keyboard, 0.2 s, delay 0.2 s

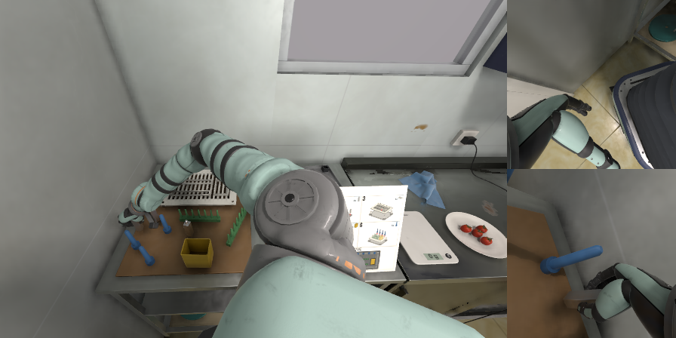R -412 642 422, -9 94 33, -97 0 -26, 16, tips 13 25 104, 18 54 105, 3 54 105. L -186 959 -304, 68 72 13, 73 -68 -1, 81, tips 13 10 103, 18 -89 104, 3 -90 105. Base. Head -66 40. Camera 1497, 2 66 75, 100 -3 0

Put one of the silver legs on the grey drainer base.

R> d10 r41 w2 e1 x15
